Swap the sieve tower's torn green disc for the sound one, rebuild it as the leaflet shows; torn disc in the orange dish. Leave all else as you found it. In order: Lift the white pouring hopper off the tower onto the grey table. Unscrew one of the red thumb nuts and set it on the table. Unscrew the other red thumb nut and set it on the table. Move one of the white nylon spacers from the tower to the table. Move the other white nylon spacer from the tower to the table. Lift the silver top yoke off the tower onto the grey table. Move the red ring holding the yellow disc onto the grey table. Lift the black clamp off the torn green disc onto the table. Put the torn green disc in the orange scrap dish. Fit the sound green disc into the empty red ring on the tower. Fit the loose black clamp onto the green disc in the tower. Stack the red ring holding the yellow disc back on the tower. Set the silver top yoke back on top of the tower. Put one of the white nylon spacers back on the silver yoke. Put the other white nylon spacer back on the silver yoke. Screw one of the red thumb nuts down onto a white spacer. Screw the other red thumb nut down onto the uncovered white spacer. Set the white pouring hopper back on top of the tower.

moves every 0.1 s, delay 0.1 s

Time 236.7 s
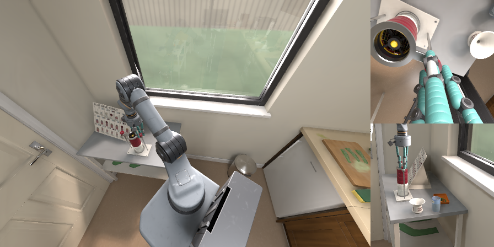C549 R415688389500600500570500572028e443571358

R501500501499555500500
R501500501499555500500
R501500500499555500500
R501500500499555500500
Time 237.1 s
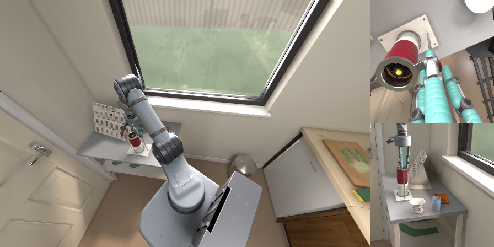C549 R415688389500600500600500506028e442571357

R501500501499554500500
R501500501499555500500
R501500501499555500500
R501500501499555500500
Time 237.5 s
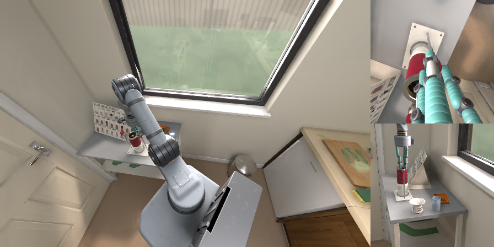C549 R415688389500600500572500431028e440571356

R501500501499555500500e500501500
R501500501499555500500
R501500501499555500500
R501500501499555500500
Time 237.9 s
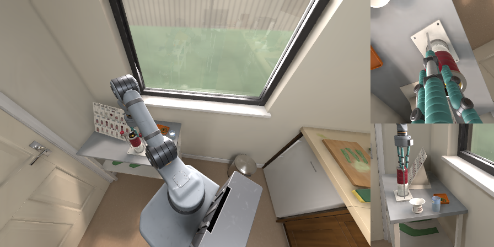C549 R415688389500600500486500401028e439571355

R501500501499551500500
R501500501499531500500
R501500501500511500500
hold
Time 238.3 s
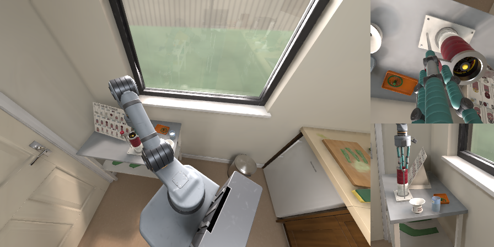C549 R416688389500600500434500425028e438571354

hold
R501500501500476500510
R501500501500453500509
R501500501500444500500
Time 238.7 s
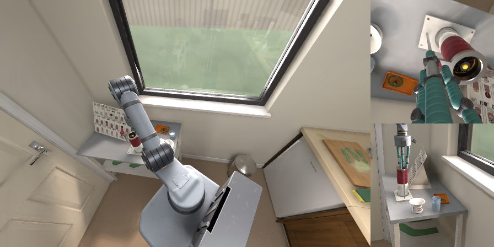C549 R416688389500600500452500412030e438571355

R500500500500444500500
R499500499500445500500
R499500499500445500500
R500500500500445500500
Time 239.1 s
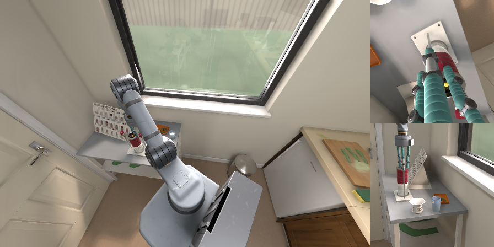C549 R416688389500600500523500403037e439571355

R500500500500446500500
R500500500500446501500
R500500500500445501500
R500500500500445500500
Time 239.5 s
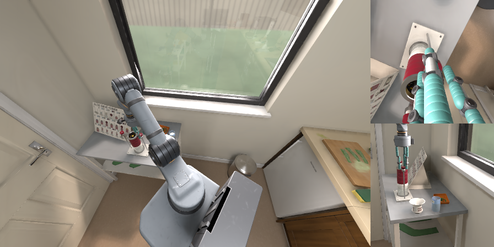C549 R415688389500600500588500452037e440571356

R500500500500445500500
R500500500499445500500
R500500500499446500500
R500500500500445500500
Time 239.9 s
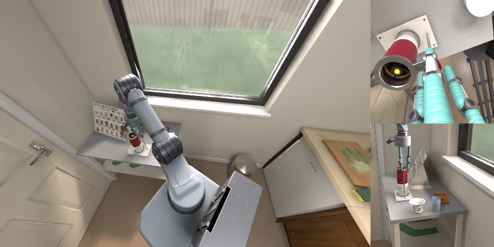C549 R416688389500600500595500532037e442571357

R500500500500444501500
R500500500500445500500e507503502
R500500500500446500500
R500500501500445500500
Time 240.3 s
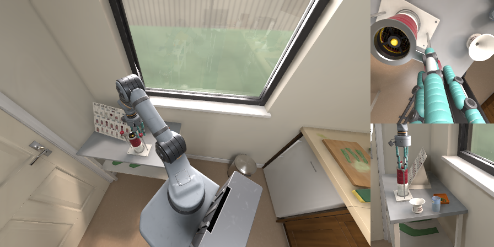C549 R415688389500600500529500596037e444572358

R500500500500445500500
R499500499500444500500
R500500500500445500500
R500500501500446500500
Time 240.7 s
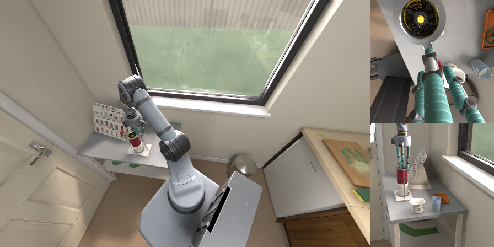C549 R415688389500600500458500591037e445573358

R500500500499445500500
R500500500499445500500
R500500500500452501485
R500500500500491501500
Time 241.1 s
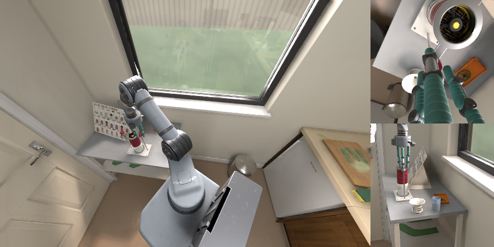C549 R415688389500600500402500521037e446574358

R500500500500533500500
R500500500500552499500
R501500500500555499500
R501500500500555500500
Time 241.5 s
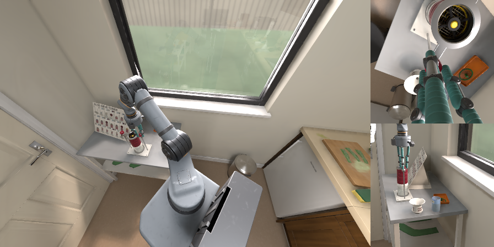C549 R415688389500600500416500554029e446573358

R501500500500556500500
R501500500500555500490
R501500500500555500500
R501500500499555500500
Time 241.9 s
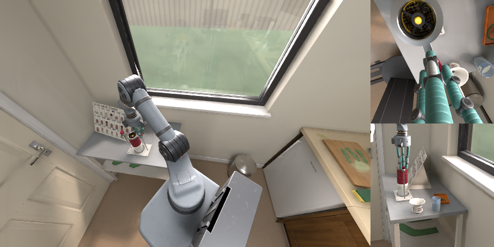C549 R415688389500600500483500599028e444572358

R501500500499554500500
R501500500499555500500
R501500500499555500500
R501500501499555500500
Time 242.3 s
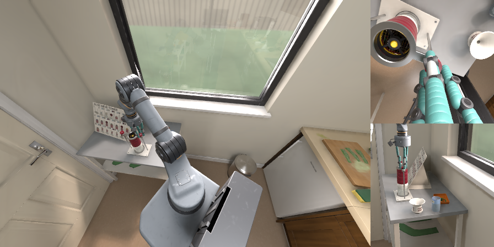C549 R415688389500600500562500579028e443571358

R501500501499555500500
R501500501499556500500
R501500501499556500500
R501500501499556500500
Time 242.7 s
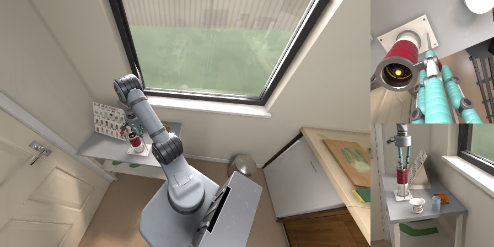C549 R415688389500600500600500496028e441571357

R501500501499554500500e500500501
R501500501499554500500
R501500501499555500500
R501500501500555500500
